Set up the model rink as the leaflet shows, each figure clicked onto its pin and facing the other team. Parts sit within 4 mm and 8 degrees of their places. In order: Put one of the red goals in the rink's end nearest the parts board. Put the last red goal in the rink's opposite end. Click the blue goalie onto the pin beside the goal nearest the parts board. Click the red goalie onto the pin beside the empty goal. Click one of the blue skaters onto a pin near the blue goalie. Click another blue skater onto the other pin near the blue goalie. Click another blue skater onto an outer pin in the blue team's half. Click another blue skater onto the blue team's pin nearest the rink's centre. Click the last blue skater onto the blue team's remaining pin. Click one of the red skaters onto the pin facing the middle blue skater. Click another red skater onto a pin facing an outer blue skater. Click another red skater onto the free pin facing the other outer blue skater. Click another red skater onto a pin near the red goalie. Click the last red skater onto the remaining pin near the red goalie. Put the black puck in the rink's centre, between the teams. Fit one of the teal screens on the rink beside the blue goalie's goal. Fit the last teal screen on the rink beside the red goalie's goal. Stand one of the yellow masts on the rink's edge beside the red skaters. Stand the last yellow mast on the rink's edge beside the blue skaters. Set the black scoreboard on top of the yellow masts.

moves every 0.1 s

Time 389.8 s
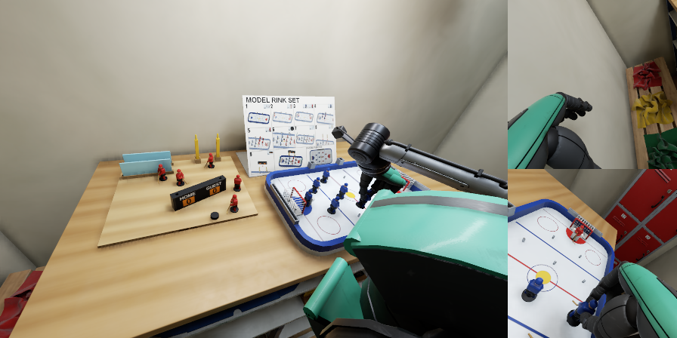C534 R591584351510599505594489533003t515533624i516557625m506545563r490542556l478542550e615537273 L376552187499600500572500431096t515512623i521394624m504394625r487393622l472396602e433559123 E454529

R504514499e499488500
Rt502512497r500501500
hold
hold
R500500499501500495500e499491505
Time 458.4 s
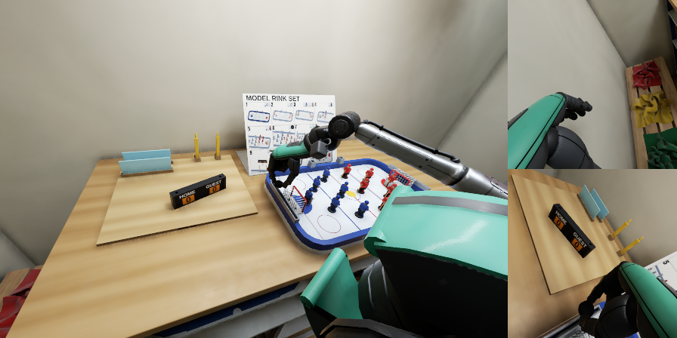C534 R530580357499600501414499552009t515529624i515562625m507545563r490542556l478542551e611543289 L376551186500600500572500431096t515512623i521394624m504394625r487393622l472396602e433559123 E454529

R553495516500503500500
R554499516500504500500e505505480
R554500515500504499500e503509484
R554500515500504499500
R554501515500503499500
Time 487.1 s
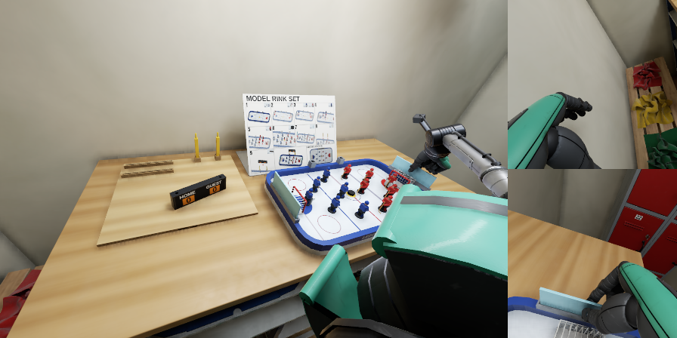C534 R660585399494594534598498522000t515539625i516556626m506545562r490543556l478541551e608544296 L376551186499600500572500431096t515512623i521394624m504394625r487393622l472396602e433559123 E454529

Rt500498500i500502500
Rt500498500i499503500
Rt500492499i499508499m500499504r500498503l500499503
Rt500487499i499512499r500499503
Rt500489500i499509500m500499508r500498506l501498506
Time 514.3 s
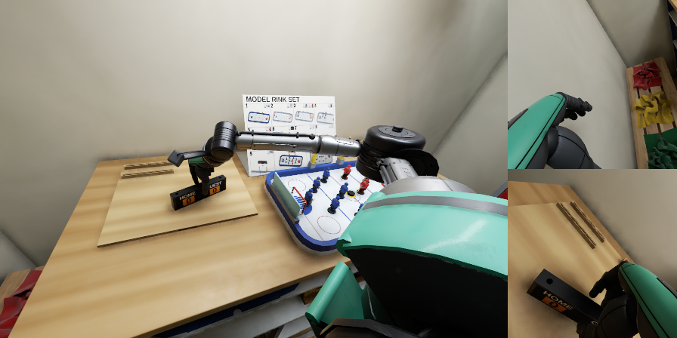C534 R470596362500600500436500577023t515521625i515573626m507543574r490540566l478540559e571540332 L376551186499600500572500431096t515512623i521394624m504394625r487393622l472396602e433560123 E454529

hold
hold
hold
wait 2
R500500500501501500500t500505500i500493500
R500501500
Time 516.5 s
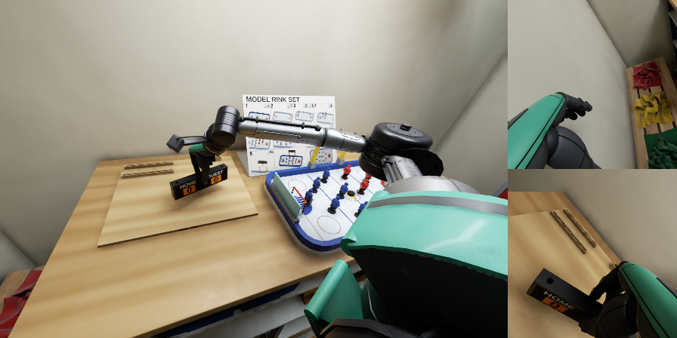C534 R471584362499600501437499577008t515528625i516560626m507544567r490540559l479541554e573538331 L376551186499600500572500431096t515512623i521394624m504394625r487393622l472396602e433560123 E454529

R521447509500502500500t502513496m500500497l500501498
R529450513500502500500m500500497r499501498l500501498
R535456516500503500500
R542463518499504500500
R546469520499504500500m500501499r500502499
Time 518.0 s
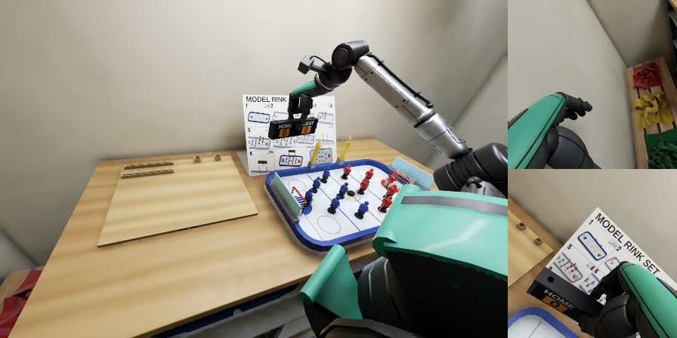C534 R540550393499600501454499589009t516529624i516560626m507545563r490543556l478542551e599538311 L376551186499600500572500431096t515512623i521394624m504394625r487393622l472396602e433560123 E454529

R554501524500505500500
R554501524501505500500
R554502523501505500500e501503500
R554503523500505499500
R550505521500504499500
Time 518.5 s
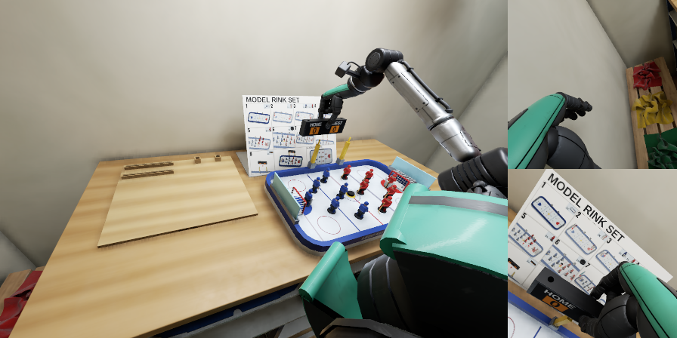C534 R568551406499600501461499592009t516529624i516560626m507545563r490543556l478542551e600539310 L376552186499600500572500431096t515512623i521394624m504394625r487393622l472396602e433560123 E454529

R544507519500504499500
R533508514501503500500
R522509510501502500500
R511506505
R503502501500501499500
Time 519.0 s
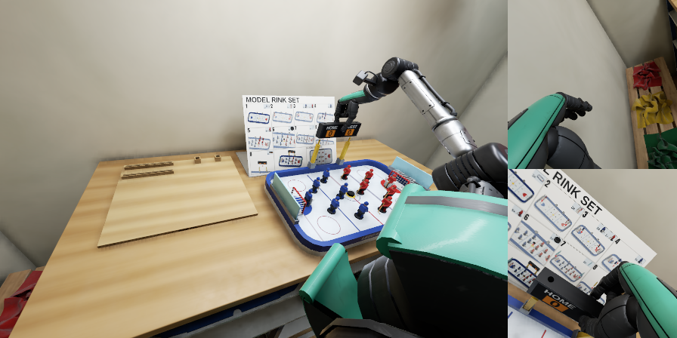C534 R583556412499600501466499594009t516529624i516560626m507545563r490543556l478542551e598538312 L376552186499600500572500431096t515512623i521394624m504394625r487393622l472396602e433560123 E454529

hold
R499499500
hold
R500500500
R500502500
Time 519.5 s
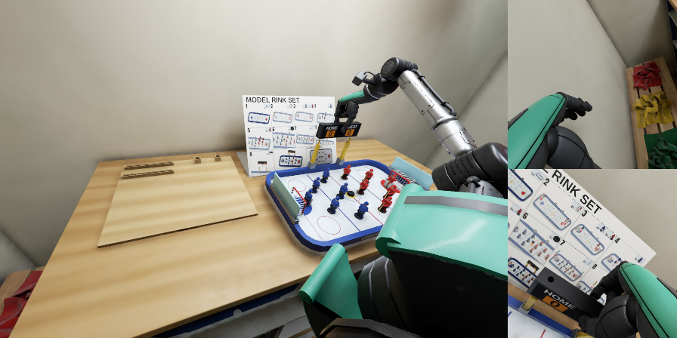C534 R583556412499600501466499594009t516529624i516560626m507545563r490543556l478542551e598538312 L376552186499600500572500431096t515512623i521394624m504394625r487393622l472396602e433560123 E454529

R500504500500499500500
R500505500
R501507500
R500511500
R500514500
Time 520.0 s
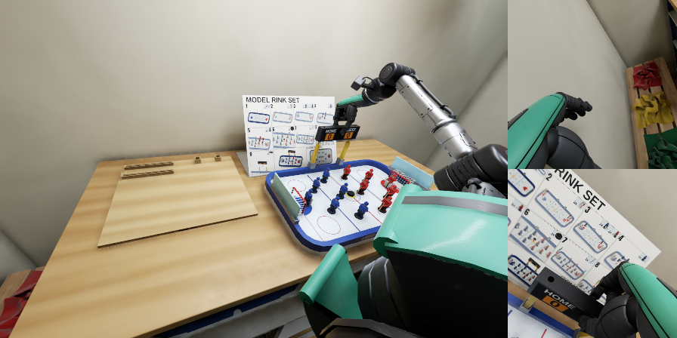C534 R583559413499600501465499594009t516529624i516560626m507545563r490543556l478542551e599538311 L376552186499600500572500431096t515512623i521394624m504394625r487393622l472396602e433560123 E454529

R500512500
R500507500
hold
hold
Rt501510498i501490497
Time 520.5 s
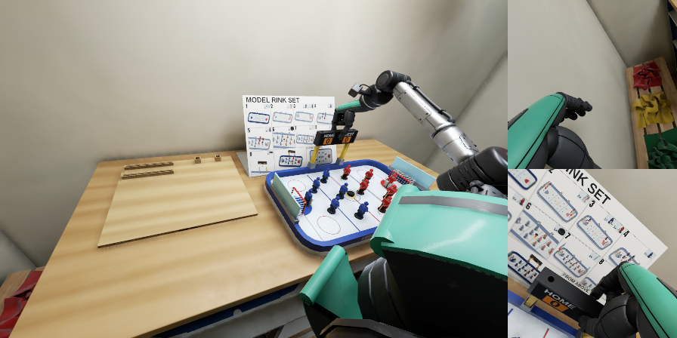C534 R583563413499600501465499594009t516529624i516560626m507545563r490543556l478542551e600539310 L376552187499600500572500431096t515512623i521394624m504394625r487393622l472396602e433560123 E454529

Rt500503499i500496499
Rt500499500i500501500
Rt500499500
R500499500t500499500i500502500
Rt500498500i500502500
Rt500495500i499507500m500500502r500499501l500499501
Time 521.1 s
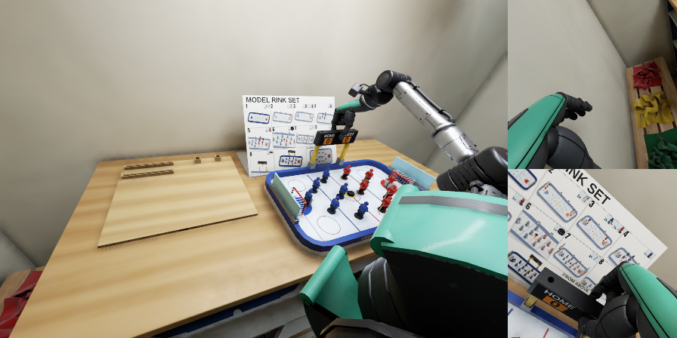C534 R583563413499600501465499594013t515526625i516563626m507545563r490543556l478542551e600539310 L376552186499600500572500431096t515512623i521394624m504394625r487393622l472396602e433560123 E454529

R500498500t500490500i500512499r500499502l500500503
R500491499t500486500i500516499m500499507r500498506l500499504
R500482498t500483500i500517499m499500506r500499504l501498506
R502471493t500484500i500516500m499500506r500499507
R504463488t500491500i500510500m500500505l500500502
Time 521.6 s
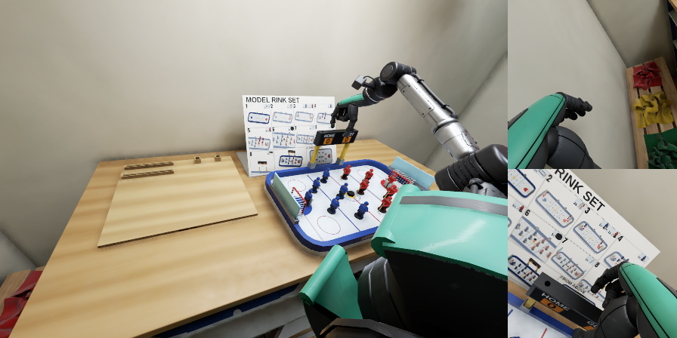C534 R583556412499600501465499594043t515507625i515585625m506544570r490541562l478540557e599538311 L376552186499600500572500431096t515512623i521394624m504394625r487393622l472396602e433560123 E454529

R508461478t500498500m500499504r500499503l500500502
R511465468r500500502e508506490
R515474460t500501500
R516483455r500500501l501499501
R518491452
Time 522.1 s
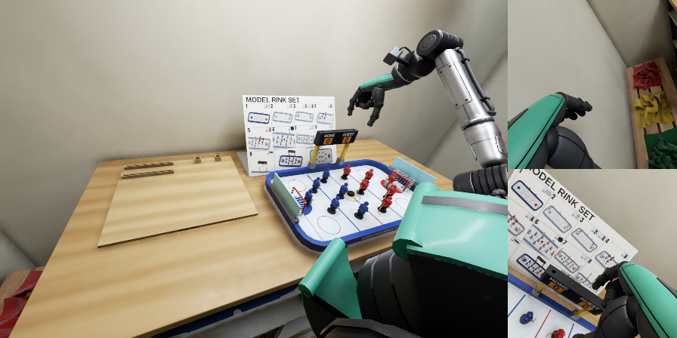C534 R589541395500600502465498594047t515504625i515589625m506543574r490540566l478539559e604541304 L376552186499600500572500431096t515512623i521394624m504394625r487393622l472396602e433560123 E454529

R518496451
R518501451499499501500
R517503451e513518464
R516506455e509519467
R514509460e506518469
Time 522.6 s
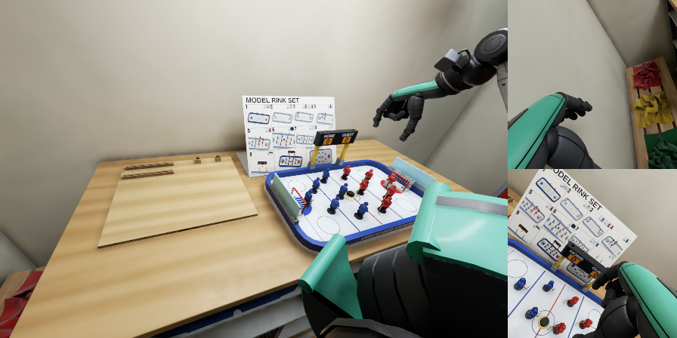C534 R598541371499600502465498594047t515504625i515589625m506543574r490540566l479539560e612549287 L376552187499600500572500431096t515512623i521394624m504394625r487393622l472396602e433560123 E454529

R510512471
R506512482500499500500
R503509492
hold
hold
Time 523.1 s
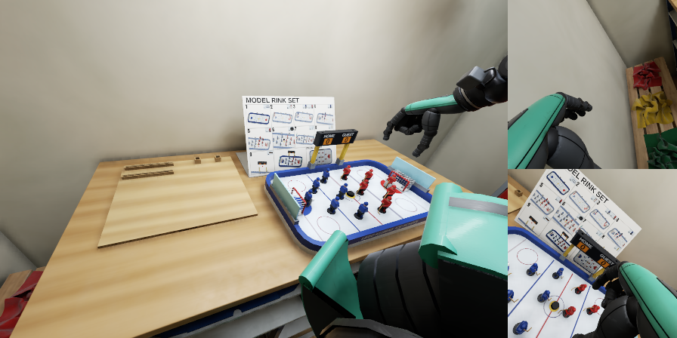C534 R601546362499600502464498593047t515504625i515589625m506543574r490540566l479539560e613554278 L376552187499600500572500431096t515512623i521394624m504394625r487393622l472396602e433560123 E454529

hold
R500500500
hold
hold
hold
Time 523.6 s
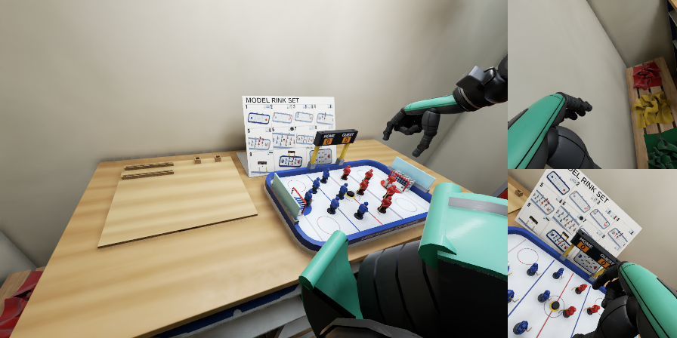C534 R601546363499600502464498593047t515504625i515589625m506543574r490540566l479539560e613554278 L376552187499600500572500431096t515512623i521394624m504394625r487393622l472396602e433560123 E454529

hold
hold
hold
hold
hold
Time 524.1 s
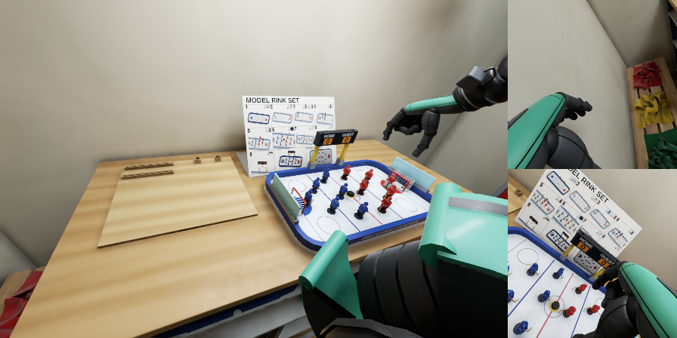C534 R601546363499600502464498593047t515504625i515589625m506543574r490540566l479539560e613554278 L376552187499600500572500431096t515512623i521394624m504394625r487393622l472396602e433560123 E454529

done
